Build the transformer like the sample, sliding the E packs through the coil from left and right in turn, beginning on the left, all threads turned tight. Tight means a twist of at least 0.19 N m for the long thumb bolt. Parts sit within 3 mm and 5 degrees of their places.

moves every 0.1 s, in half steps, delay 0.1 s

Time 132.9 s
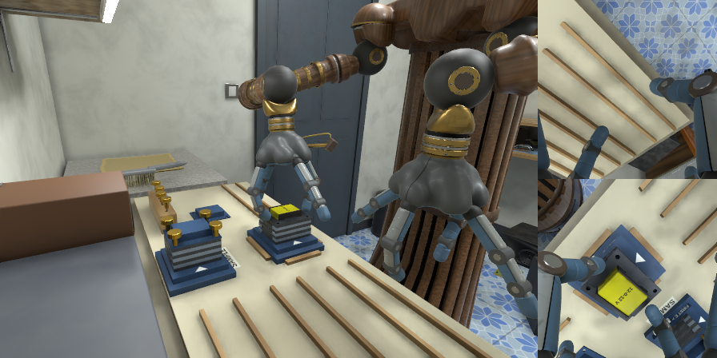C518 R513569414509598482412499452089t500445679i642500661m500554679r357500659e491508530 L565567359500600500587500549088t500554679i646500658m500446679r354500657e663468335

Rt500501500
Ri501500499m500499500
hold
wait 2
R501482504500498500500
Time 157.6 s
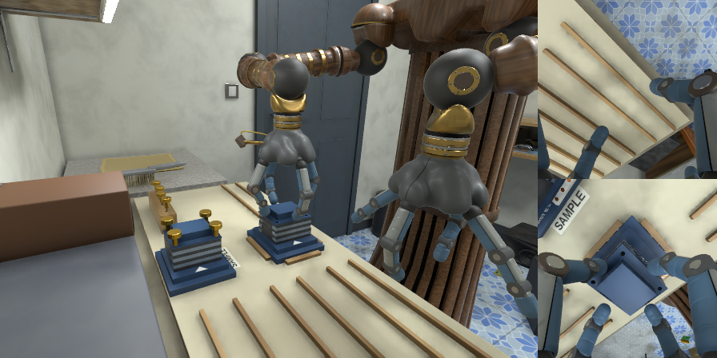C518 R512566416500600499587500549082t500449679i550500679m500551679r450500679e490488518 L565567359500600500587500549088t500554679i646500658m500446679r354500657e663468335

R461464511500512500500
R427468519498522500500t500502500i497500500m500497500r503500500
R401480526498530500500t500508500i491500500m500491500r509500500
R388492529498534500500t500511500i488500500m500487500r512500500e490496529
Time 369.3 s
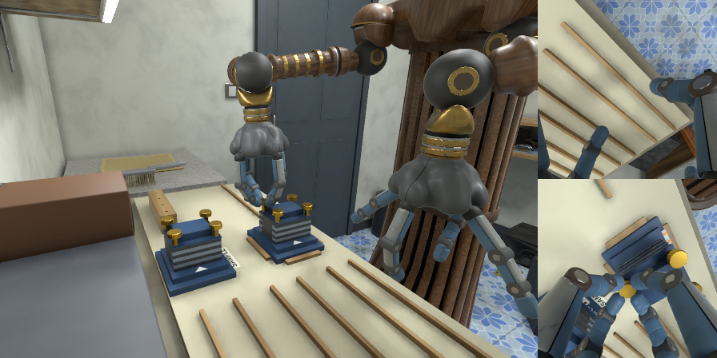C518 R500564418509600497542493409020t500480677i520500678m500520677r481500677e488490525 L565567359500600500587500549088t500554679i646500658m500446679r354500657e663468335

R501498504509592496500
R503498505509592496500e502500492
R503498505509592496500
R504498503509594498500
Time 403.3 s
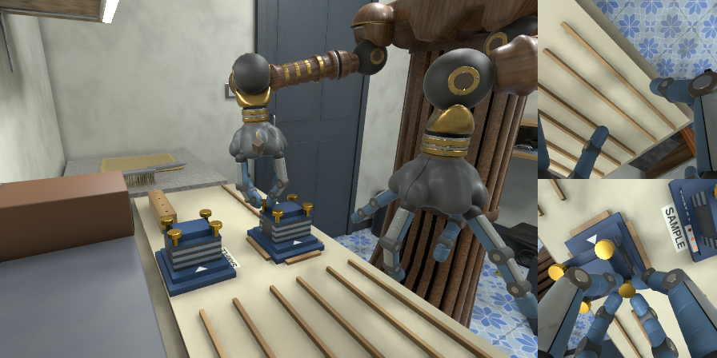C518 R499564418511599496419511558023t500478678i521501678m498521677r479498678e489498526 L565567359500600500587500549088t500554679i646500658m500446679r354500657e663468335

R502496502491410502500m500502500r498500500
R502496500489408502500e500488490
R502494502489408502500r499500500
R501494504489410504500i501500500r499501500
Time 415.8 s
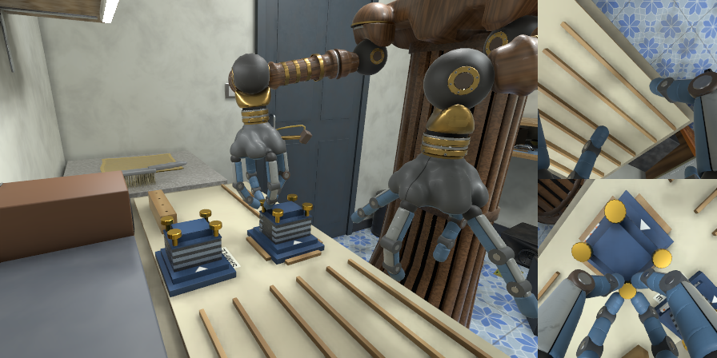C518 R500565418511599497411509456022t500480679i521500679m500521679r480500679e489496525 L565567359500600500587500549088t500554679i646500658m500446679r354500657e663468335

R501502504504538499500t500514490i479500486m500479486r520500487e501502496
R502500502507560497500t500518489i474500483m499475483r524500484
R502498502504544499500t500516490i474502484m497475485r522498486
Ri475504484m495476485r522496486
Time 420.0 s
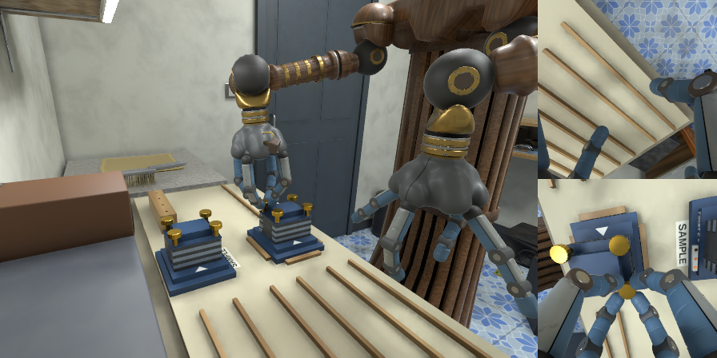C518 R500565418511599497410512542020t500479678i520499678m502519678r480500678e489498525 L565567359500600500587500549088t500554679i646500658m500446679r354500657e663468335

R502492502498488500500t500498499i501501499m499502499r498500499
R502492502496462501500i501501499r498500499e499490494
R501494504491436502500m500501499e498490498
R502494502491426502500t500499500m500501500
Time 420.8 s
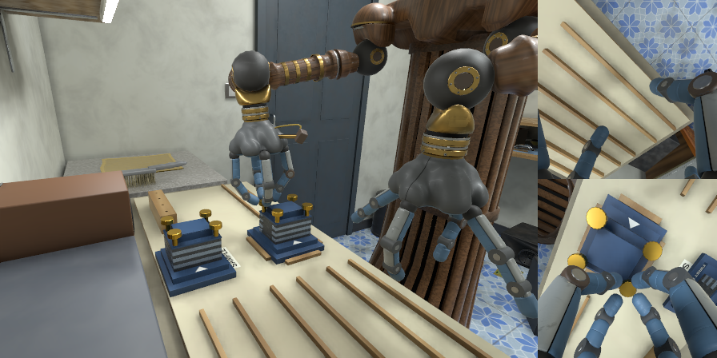C518 R500563418511599496409509459027t500476678i523499678m501522677r476500678e488495525 L565567359500600500587500549088t500554679i646500658m500446679r354500657e663468335

Ri502500501m499503502
Rr499500501
hold
R501500504i501501500
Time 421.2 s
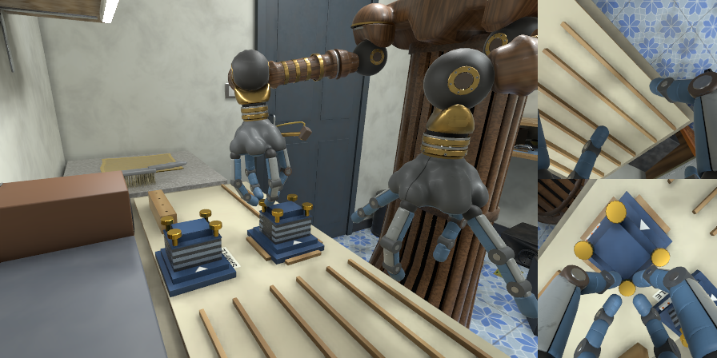C518 R500563418512599497412509454031t500475679i525499679m500525679r475500679e489495525 L565567359500600500587500549088t500554679i646500658m500446679r354500657e663468335

R501504504
R501508504t500503500i497500500m500496500r503500500
R502508502t500508500i491500500m500491500r509500500
R502506502t500505500i496500500m500496499r504500499
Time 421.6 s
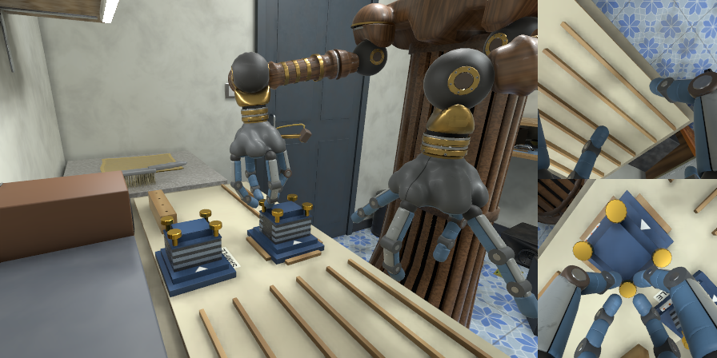C518 R500564418512599497412509454024t500478679i522500679m500522679r477500679e489496525 L565567359500600500587500549088t500554679i646500658m500446679r354500657e663468335

R502502502500504500500t500505497i491500495m500491495r509500495
R501500504500514500500t500510493i484500489m500483489r516500490
R501500504504542499500t500516490i475500484m500475484r524500485e502504498
R501498504507560497500m499475485
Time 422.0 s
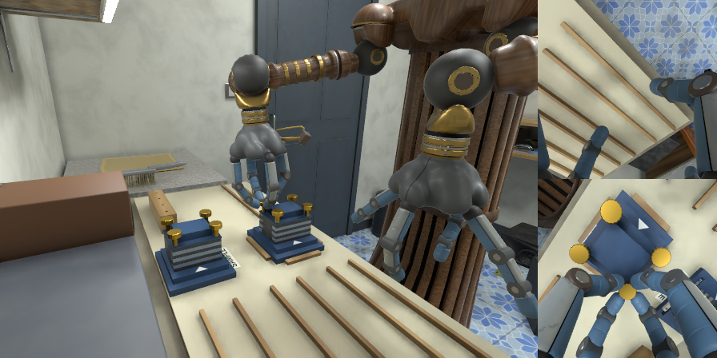C518 R500565418512599497406510468019t500481677i520498678m503519678r482501677e489497525 L565567359500600500587500549088t500554679i646500658m500446679r354500657e663468335

R502496502504540499500t500516491i475503485m497475485r522498487
R502496502500514500500i475505484m494475485r522495487
Ri475507484m493476485r521494487
hold
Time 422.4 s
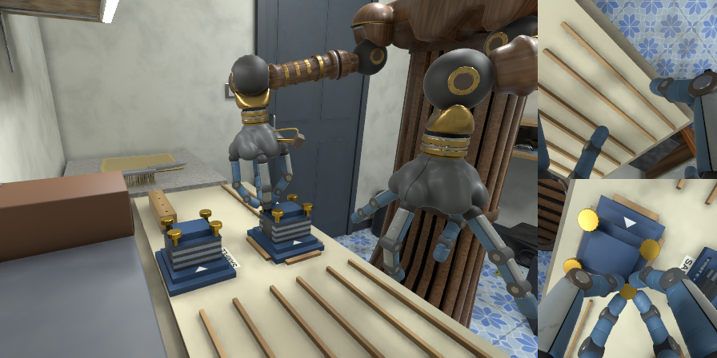C518 R500565418512599496402511486019t500481677i520496678m505519677r482503677e489498526 L565567359500600500587500549088t500554679i646500658m500446679r354500657e663468335

Ri475508484m492476485r521493487
hold
Ri475508484m491475485r521492487
R500496500
Rt501516491i475509484r521491487
hold
Rt501516491i475510484m491476485r522491487
hold
R502496502502516500500t501516490i475511484m490476485r522490486e500492492
R502496502504538499500
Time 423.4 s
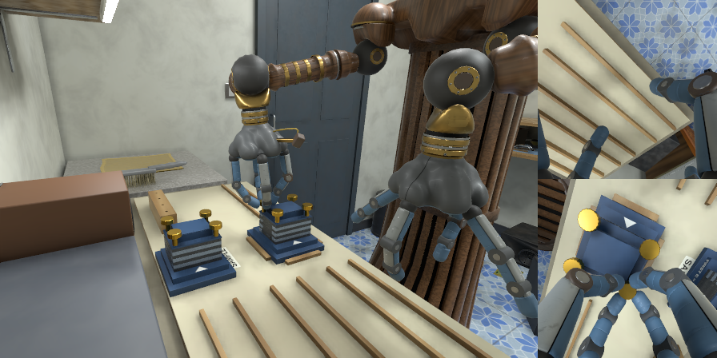C518 R500565418512599497402511486019t500481677i520497677m504519677r482502677e489497525 L565567359500600500587500549088t500554679i646500658m500446679r354500657e663468335

R502496502504538499500
R502496502502520500500t501516491i476512485m489476485r522488486
R500496502500508500500
Rt501516491i476513485m487476485r522485486
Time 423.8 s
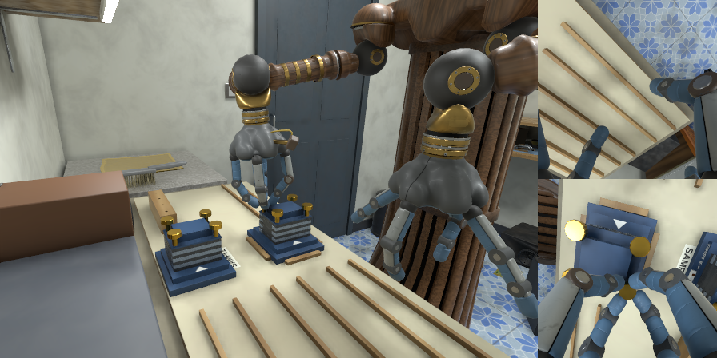C518 R500565418511599497401511506018t500481677i519497677m505519677r481504677e489497525 L565567359500600500587500549088t500554679i646500658m500446679r354500657e663468335

Rt501516491m486476485
Rt501516490i477514485r523484485
R501496504500502500500t501512493i483509490m491482490r517490490
R501494504498498500500t500504499i495503498m497495498r505497498
R501494504498496500500t500499500i501500500m500501500r499500500
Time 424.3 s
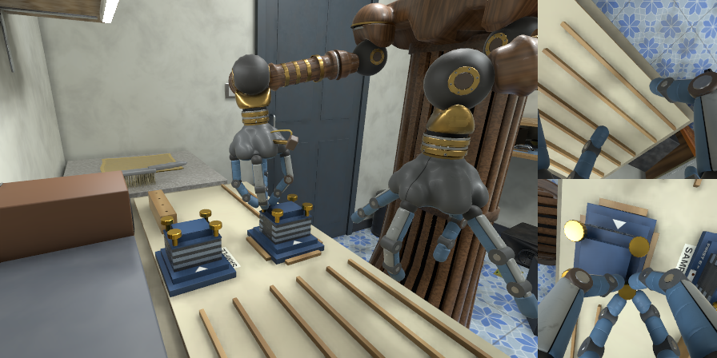C518 R500565418511599496401512504020t500480678i519497678m504519678r480504678e489497525 L565567359500600500587500549088t500554679i646500658m500446679r354500657e663468335

R502492502500496500500t500499500i501500500m500501500r499500500
R502488502500492502500t500499499i501500499m500502499r499500499
R502474502495482505500t500498499i501500499r498500499
R509464508492474509500m500501499
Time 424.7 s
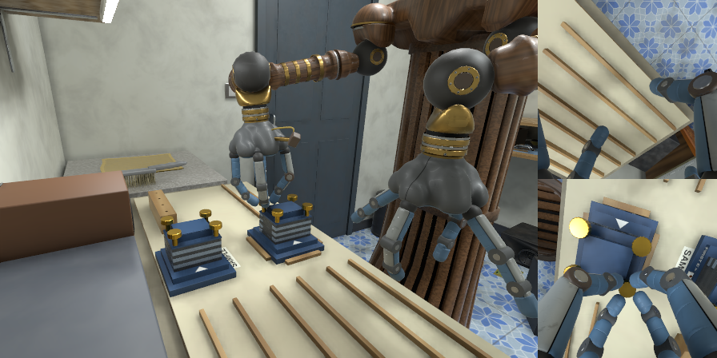C518 R500561418509599495401509493024t500478677i521497677m504521677r478504677e489496526 L565567359500600500587500549088t500554679i646500658m500446679r354500657e663468335

R527468517492470511500i503501501m499503501r497499501e493482517
R548480527494468511500t500498501i503502501m497503501r497498501e492484523
R557490533493468513500i503502501m497503501r497497501
R561498534493470513500t500498501m497502501
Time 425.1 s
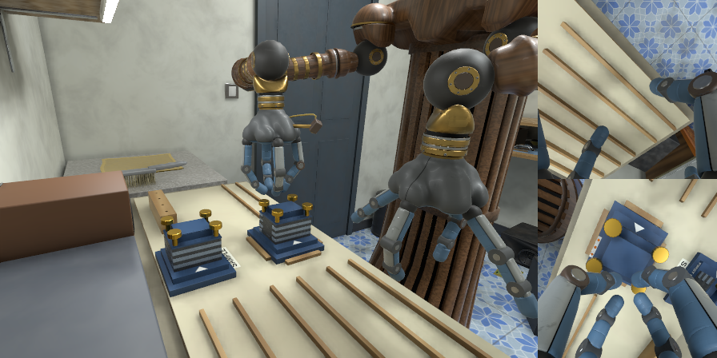C518 R508557423502600491404499472029t500476678i524499678m502524678r475502678e487493531 L565567359500600500587500549088t500554679i646500658m500446679r354500657e663468335

R557506531496470511500i502501501
R546516527496472509500
R525524517499484506500e501508506
R509526508m500501500e502508500
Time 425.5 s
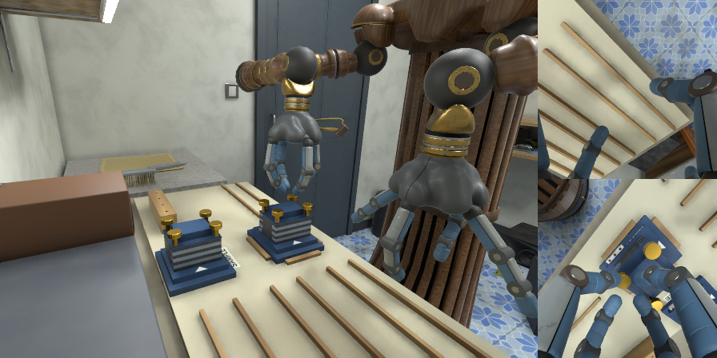C518 R517561428496599488411491455031t500475678i525500679m500525679r475501678e486494535 L565567359500600500587500549088t500554679i646500658m500446679r354500657e663468335

R502514502500500498500
R500504502
hold
hold
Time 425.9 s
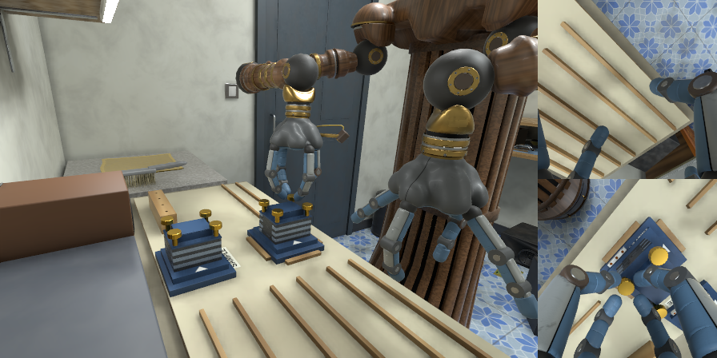C518 R517563428497599488411492455032t500475678i525500679m500526679r474501678e486495535 L565567359500600500587500549088t500554679i646500658m500446679r354500657e663468335

R501502504
R503508505t500502500i497500500m500498500r502499500
R501508504t500508500i492500500m500492500r507499500
R502506502t500511500i489500500m500488500r511500500
R502502502500502500500t500502499i496500498m500496498r503500499
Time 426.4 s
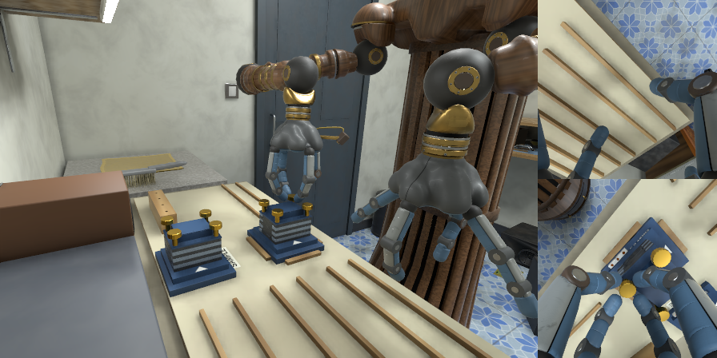C518 R517564428497599488411492455023t500479679i522500680m500522679r478500679e486496535 L565567359500600500587500549088t500554679i646500658m500446679r354500657e663468335

R501502504500510500500t500506495i488500493m500490493r509500494
R500502502499538496500t500512491i479500486m500480486r519500487
R500500502497562493500t500516490i474500483m500475484r524500485e505520497
R501498504499546496500
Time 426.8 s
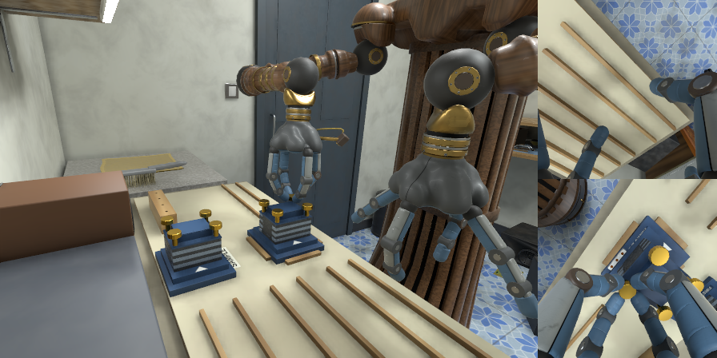C518 R517565428497599488404494473019t500481677i519499678m500519677r481500677e487499535 L565567359500600500587500549088t500554679i646500658m500446679r354500657e663468335

Rm499477486r522499486
hold
hold
hold
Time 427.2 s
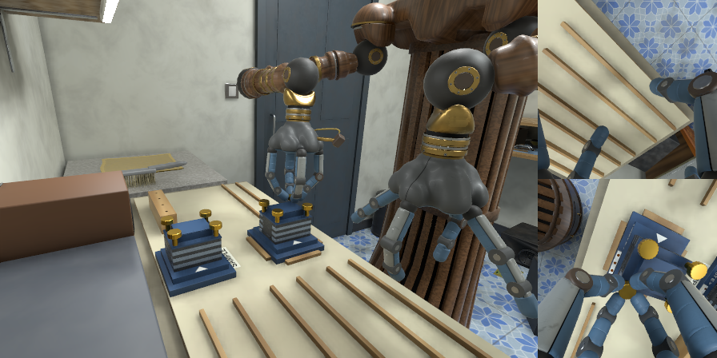C518 R517565428497599489401495487019t500481677i519499678m501519677r481500677e487499535 L565567359500600500587500549088t500554679i646500658m500446679r354500657e663468335

R501498504498522498500
R501498504497542495500e504516499
R502498502499532496500
Ri475505484m495478486r521495487
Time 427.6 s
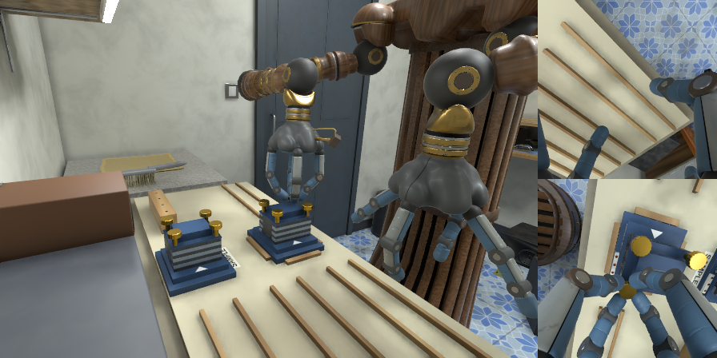C518 R518565428497599488400498506019t500481677i520497678m504519677r482503676e488502535 L565567359500600500587500549088t500554679i646500658m500446679r354500657e663468335

hold
hold
Ri475507485m494478486r521493487
R500496502500506500500
R500498502498526498500i475508484m493478486r521492487
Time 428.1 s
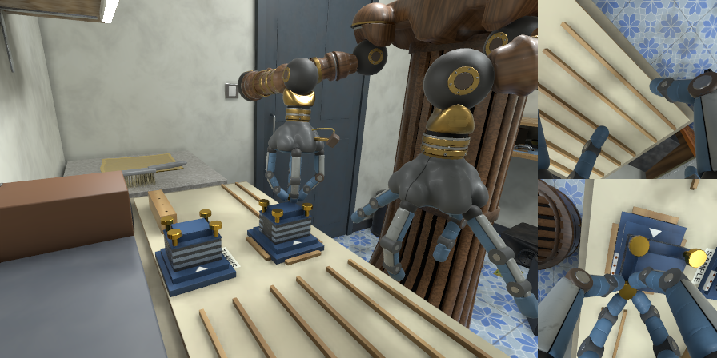C518 R517565428497599488400498508019t500481677i519497678m504519677r482503677e488502535 L565567359500600500587500549088t500554679i646500658m500446679r354500657e663468335

R502498502499542496500e503510496
R501496504498530498500i475510485m492478487r521490487
R501496504500512500500
Rt501515491i476513485m489478487r521487487
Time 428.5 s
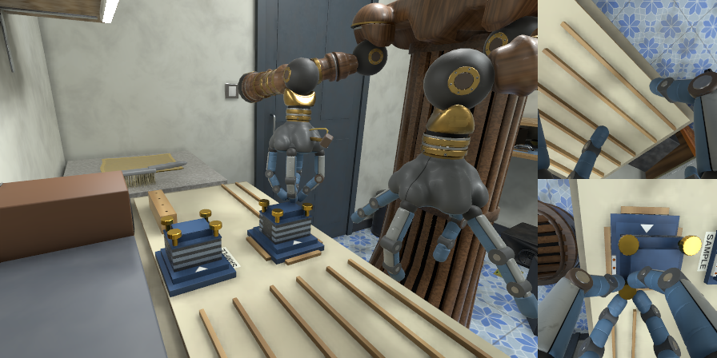C518 R518565428496599489404499527018t500481677i519495678m505519677r482504677e488503535 L565567359500600500587500549088t500554679i646500658m500446679r354500657e663468335

hold
Rt501515491i476514484m488478486r521485486
hold
R499498504498510498500t501515491i475515484m487478486
R499498504499524496500
